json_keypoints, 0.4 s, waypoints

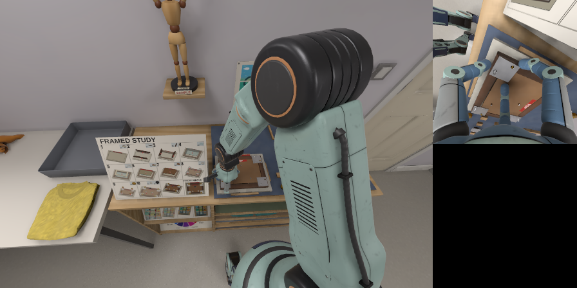R 345 141 54, 0 0 -100, 100 -8 0, 56, tips 0 -36 146, 32 18 147, -32 18 147. Base. Camera 44 205 737, 60 -4 -80, -7 -100 0
{"arm": {"points": [345.2, 141.2, 173.8, 306.7, 143.9, 54.0, 382.9, 138.0, 53.7], "thumb": [0.0, -35.7, 146.3], "index": [31.7, 17.9, 147.1], "middle": [-31.6, 18.1, 146.6]}, "base": [0.0, 0.0, 0.000]}

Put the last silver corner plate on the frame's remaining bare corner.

{"arm": {"points": [345.5, 133.7, 197.2, 305.5, 136.6, 77.4, 384.7, 130.5, 77.1], "thumb": [0.0, -37.9, 146.3], "index": [32.8, 19.0, 146.1], "middle": [-32.0, 17.7, 146.4]}, "base": [-0.1, -0.4, 0.000]}
